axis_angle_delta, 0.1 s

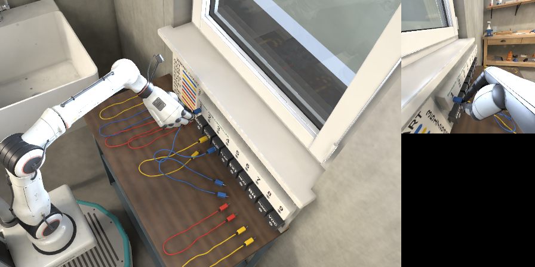R 693 12 189, 64 -3 -77, -4 -100 0, 0, tips 21 53 176, 23 78 178, 9 62 96, -14 59 84, -31 57 77. Base. Camera 226 -631 1248, 35 43 -83, 83 -56 7

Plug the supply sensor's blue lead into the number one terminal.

position: -0.1 0.0 0.1; gripper: 0.8; thumb: 0.0 -0.8 0.0; index: -0.2 1.0 -0.1; middle: 0.0 0.0 0.4; ring: 0.0 -0.1 0.5; little: 0.1 -0.1 0.7
base: 0.0 0.0 0.0
